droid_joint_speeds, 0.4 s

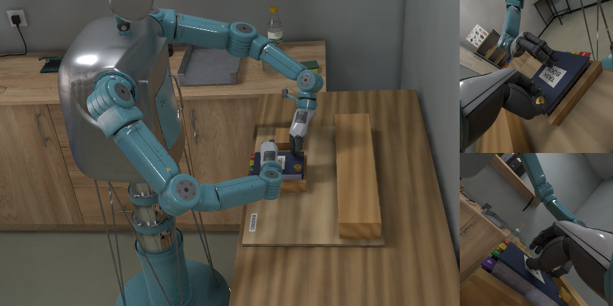R joints 41 30 -62 75 140 -51 -103, 421 -6 941, 0 71 -70, 0 70 71, 19, tips 15 30 125, 24 64 126, 6 65 125. L joints 76 14 -93 52 119 -62 -79, 510 40 933, 0 0 -100, 24 97 -1, 11, tips 17 -31 124, 26 -59 126, 5 -56 125. Torso joints 402. Base. Camera 599 -1634 2138, -15 80 -58, 99 11 -10

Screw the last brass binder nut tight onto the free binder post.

[0.00, 0.00, 0.00, 0.00, 0.00, 0.00, 0.00, 0.58, 0.000, -0.001, -0.002, 0.000, 0.000, 0.000, 0.000, 0.000, 0.000, 0.13, 0.35, -0.33, 0.79, -0.33, 0.86, 1.27, 0.85, 0.010, 0.059, 0.020, 0.012, -0.043, 0.015, 0.000, -0.028, 0.011, 0.001, 0.000, 0.000, 0.000]
